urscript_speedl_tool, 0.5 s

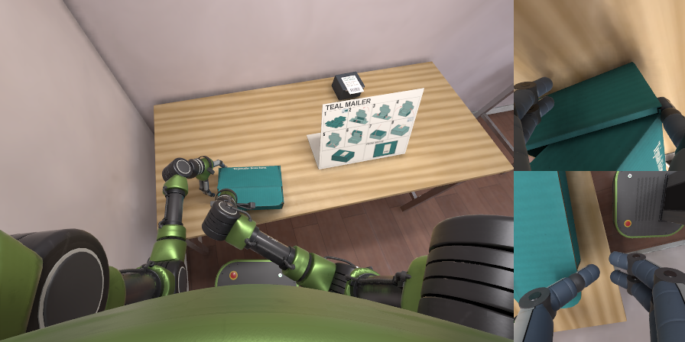R -89 796 224, 1 100 3, 4 3 -100, 10, tips 0 -8 141, 12 19 146, -12 19 147. L -165 906 394, 29 96 -3, 43 -10 90, 109, tips 0 68 143, 12 -58 147, -12 -58 147. Base. Head 0 64. Camera 1747, 0 90 44, 100 0 0

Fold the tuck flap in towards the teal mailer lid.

speedl(in_tool([0.000, -0.066, 0.087, 0.58, 0.00, 0.00]), a=5) # right
rq_move(180) # right
set_thumb([0.000, -0.012, 0.002]) # right
set_index([0.000, 0.000, 0.000]) # right
set_middle([0.000, 0.000, 0.000]) # right
speedl(in_tool([0.000, 0.000, 0.001, 0.00, 0.00, 0.00]), a=5) # left
rq_move(87) # left
set_thumb([0.000, -0.012, 0.001]) # left
set_index([0.000, 0.000, 0.000]) # left
set_middle([0.000, 0.000, 0.000]) # left
set_base([0.000, 0.000, 0.000])
set_head([0.00, 0.00])
